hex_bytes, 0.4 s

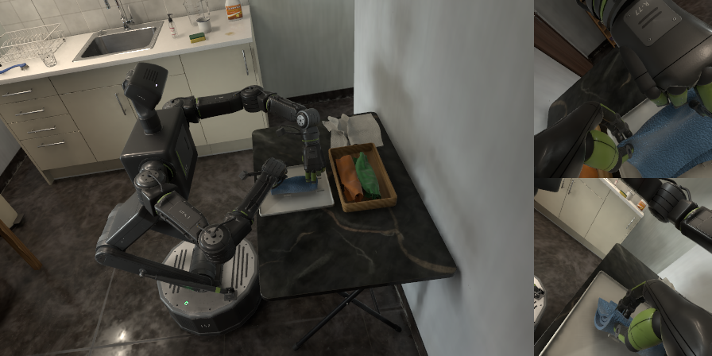R -108 939 1021, 0 99 16, -3 -16 99, 9, tips 15 37 123, 23 61 125, 6 61 125, -10 43 56, -22 42 51. L 24 941 1033, -1 99 17, -4 -17 98, 6, tips 17 -37 123, 24 -58 125, 7 -58 125, -10 -42 56, -22 -42 51. Base. Camera 1029, -10 66 74, 99 15 0

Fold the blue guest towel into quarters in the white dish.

8017838527B4803800FFF8008008008008008008008008008008008008008008008057818467B680B801FFF8057F37FD8008008007FB8147FB800800800800800800800800800
